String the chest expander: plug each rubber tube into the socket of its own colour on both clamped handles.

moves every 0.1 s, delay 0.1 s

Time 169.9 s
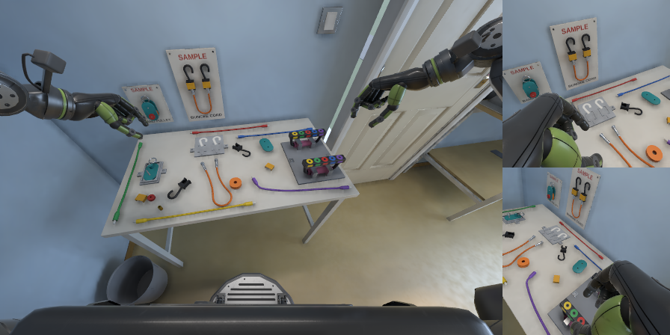C550 R573562351472594481443500582023t515521624i515574626m506543574r490540566l478539559e621548275 L423566342550587504508500400022t515479625i515427625m507456574r490460566l479461560e364546251 E500550

hold
L514518498500499501500
L526538498500499502500
L532547497501499502500
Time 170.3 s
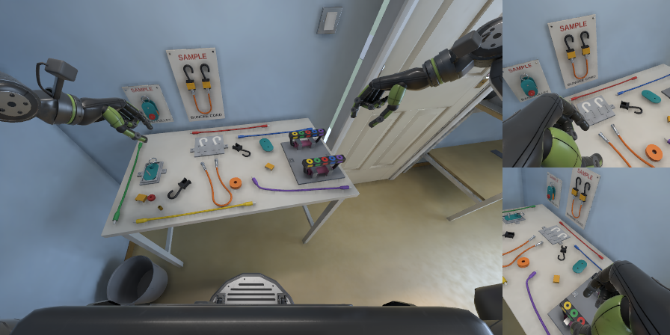C550 R573562351472594481443500582023t515521624i515574626m506543574r490540566l478539559e621548275 L428574342549587505509500400022t515479625i515427625m507456574r490460566l479461560e365547253 E500550

L532546498501498502500
L532546497501498502500
L531545497500498502500
L531546497500498503500
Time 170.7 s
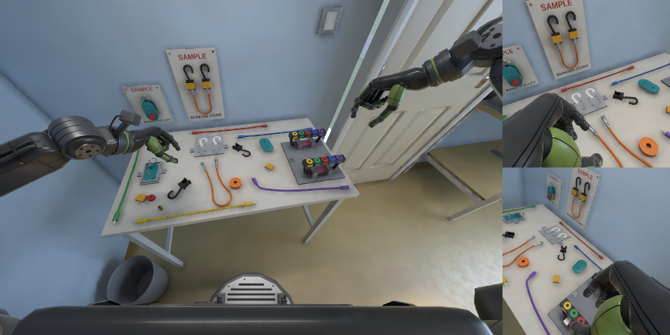C550 R573562351472594481443500582023t515521624i515574626m506543574r490540566l478539559e621548275 L440592341546588507511501401022t515479625i515427625m507456574r490460566l479461560e366550258 E500550

L531546497
L530545498501499502500e514520527
L530545498501498503500
L530546498501498503500
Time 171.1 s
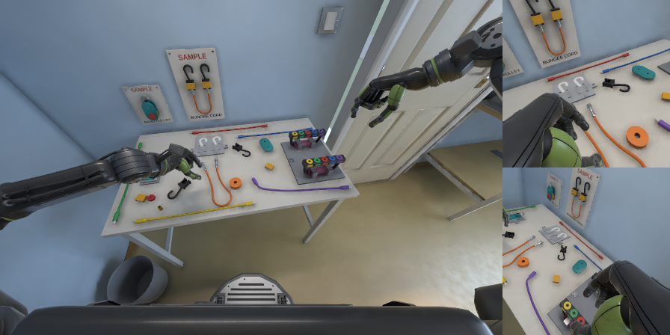C550 R573562351472594481443500582023t515521624i515574626m506543574r490540566l478539559e621548275 L453612341543590508513502401022t515479625i515427625m506456574r490460566l479461560e371559268 E500550

L528545498501498502500
L521541497
L513535498500499501500
L505529498e510515505
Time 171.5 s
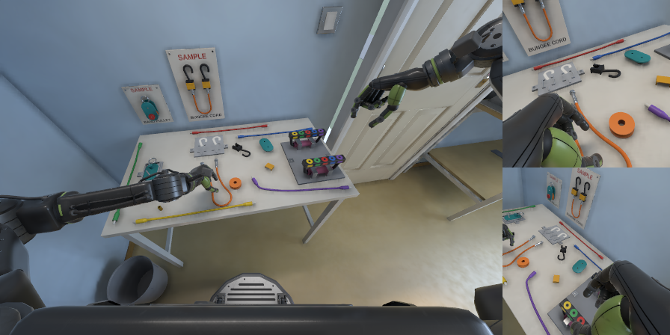C550 R573562351472594481443500582023t515521624i515574626m506543574r490540566l478539559e620548275 L463631340540591509515503401022t515479625i515427625m507456574r490460566l479461560e379572277 E500550

L500524499e506510502
L498520499e504509499
L498518499e503509498
L498510499e502505499
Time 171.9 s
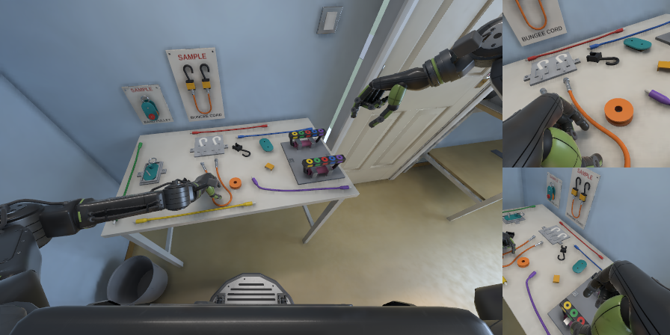C550 R573562351472594481443500582023t515521624i515574626m506543574r490540566l478539559e621548275 L464642340540591509516503401022t515479625i515427625m507456574r490460566l479461560e382578278 E500550

L499503499
hold
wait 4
L499498500
hold
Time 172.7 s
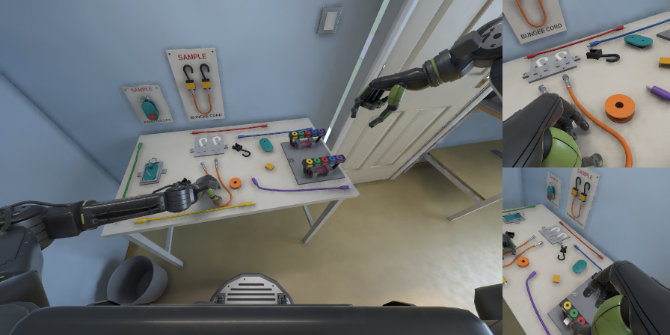C550 R573562351472594481443500582023t515521624i515574626m506543574r490540566l478539559e620548275 L464643340540591509516503401022t515479625i515427625m507456574r490460566l479461560e382578278 E500550

hold
hold
L493499498
L486499497
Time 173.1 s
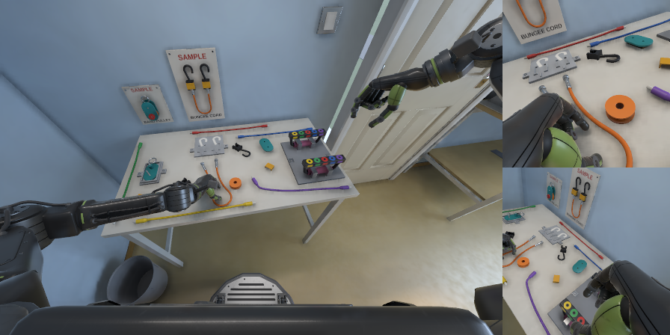C550 R573562351472594481443500582023t515521624i515574626m506543574r490540566l478539559e620548275 L463643340540591509516503401022t515479625i515427625m507456574r490460566l479461560e382578277 E500550

L482499496
L481498496501500500500
L479499496
L479499496
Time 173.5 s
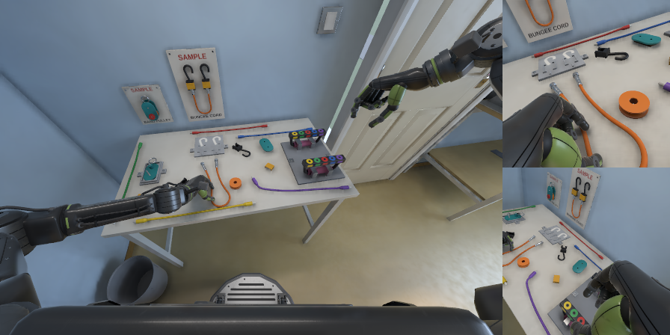C550 R573562351472594481443500582023t515521624i515574626m506543574r490540566l478539559e621548275 L455643339540591510516504401022t515479625i515427625m507456574r490460566l479461560e377575272 E500550

L478499495
L478499495i500501500
L480500496
L483499497
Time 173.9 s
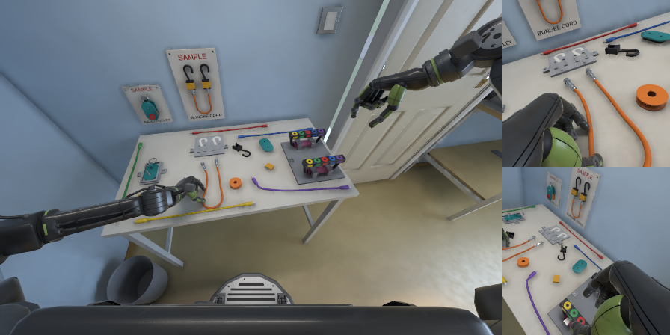C550 R573562351472594481443500582023t515521624i515574626m506543574r490540566l478539559e621548275 L446643337540591510516504401022t516479625i515428625m506456574r490460566l479461560e373571266 E500550

L486499497
L489498497t499500500
L497493499e498493501
L504485500
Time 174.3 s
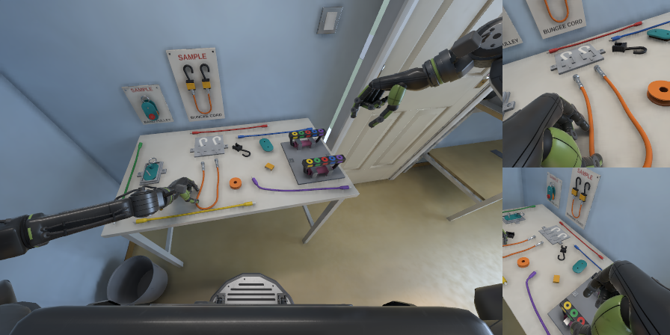C550 R573562351472594481443500582023t515521624i515574626m506543574r490540566l478539559e621548275 L442643336540591510516504401022t515479625i515428625m507456574r490460566l479461560e371569264 E500550

L505474500
L501464500
L495456501
L491452502500501499500
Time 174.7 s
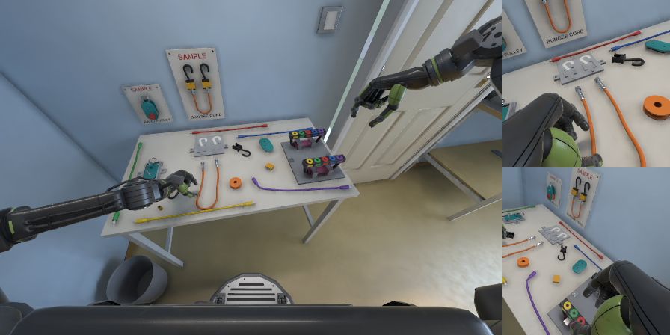C550 R573562351472594481443500582023t515521624i515574626m506543574r490540566l478539559e620548275 L442628337540591510516504401022t515479625i515428625m507456574r490460566l479461560e369562263 E500550

L487450503499502498500
L483449504499502497500
L482448505500502497500
L482448505500502497500
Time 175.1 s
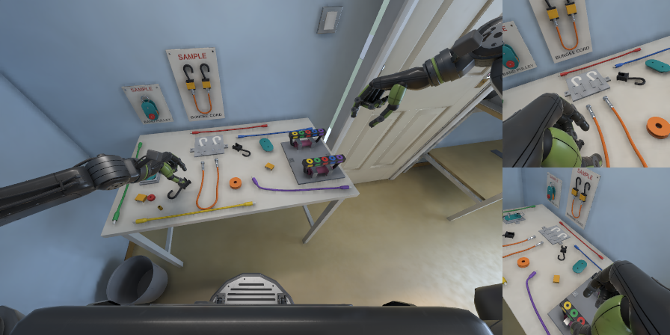C550 R573562351472594481443500582023t515521624i515574626m506543574r490540566l478539559e621548275 L436606339543590508514503401022t515479625i515428625m507456574r490460566l479461560e365553256 E500550

L482448505499502497500
L482448504499502497500
L483449504499502497500
L482448505500502497500
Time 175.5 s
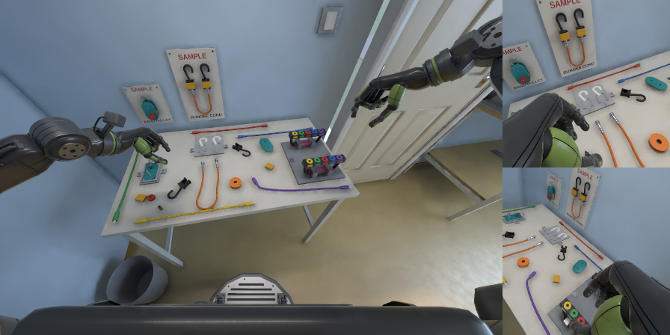C550 R573562351472594481443500582023t515521624i515574626m506543574r490540566l478539559e621548275 L429587341546588506511501401022t515479625i515428625m507456574r490460566l479461560e364549252 E500550

L482448505500502497500e501491501
L484451503499502498500e502491504
L491469501e502494503
L497489500
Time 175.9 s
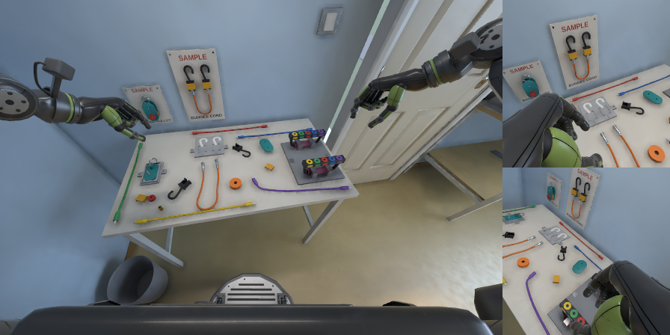C550 R573562351472594481443500582023t515521624i515574626m506543574r490540566l478539559e621548275 L422566343549587504509500400022t515479625i515428625m507456574r490460566l479461560e364546252 E500550

hold
hold
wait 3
L500500499
hold
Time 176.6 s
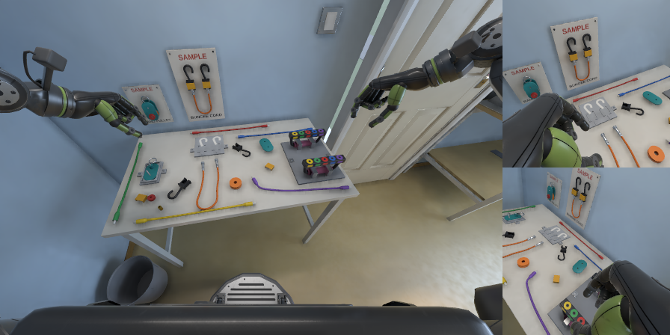C550 R573562351472594481443500582023t515521624i515574626m506543574r490540566l478539559e621548275 L422566344549587504509500400022t515479625i515428625m506456574r490460566l479461560e364545252 E500550

hold
hold
R488507499501508501500
R476515499502515503500
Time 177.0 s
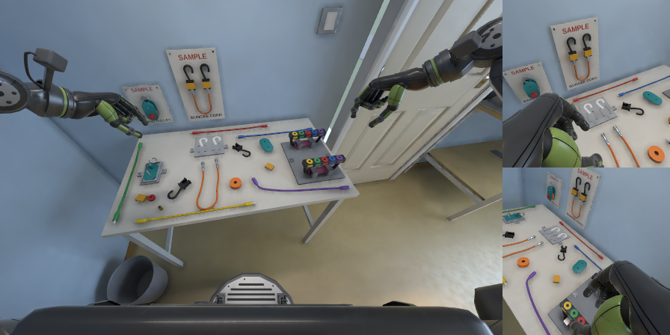C550 R572562351472594481444500583023t515521624i515574626m506543574r490540566l478539559e621548275 L422566344549587504509500400022t515479625i515428625m507456574r490460566l479461560e364545252 E500550

R472519497502518504500
R472519497502518504500
R471519498502518504500
R471518499503518504500
